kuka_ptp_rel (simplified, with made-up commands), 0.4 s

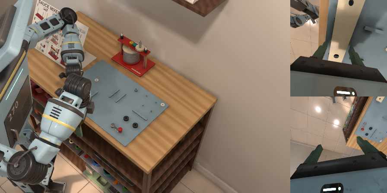R joints 110 25 -69 94 -77 115 -106, 418 -112 398, 0 1 -100, 0 100 1, 110. L joints 74 70 -101 138 58 -75 41, 243 283 28, 0 0 -100, 53 85 1, 68. Torso joints 515. Base. Camera 707 -811 1450, -6 63 -77, 99 15 5

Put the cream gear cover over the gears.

L: PTP_REL {A1 -0.08, A2 -0.09, A3 -0.03, A4 -0.02, A5 -0.11, A6 0.01, A7 0.10}
L: GRIP(41.7)
